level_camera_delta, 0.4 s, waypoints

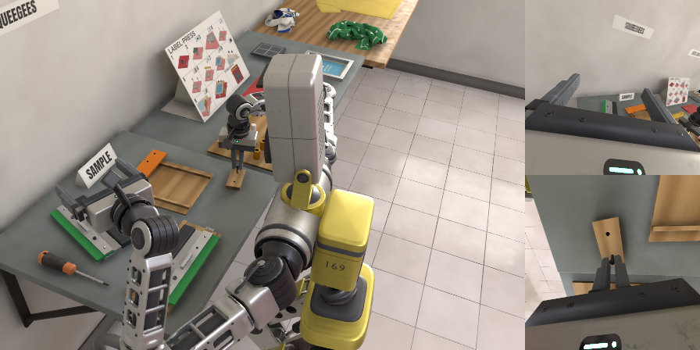R -27 962 1221, 0 100 -1, -99 0 14, 10. L -284 603 706, -68 7 73, 73 -2 69, 110. Base. Camera 1861, 3 63 77, 100 -5 0

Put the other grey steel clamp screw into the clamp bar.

R487470456500450500491 L500500500 B500500500
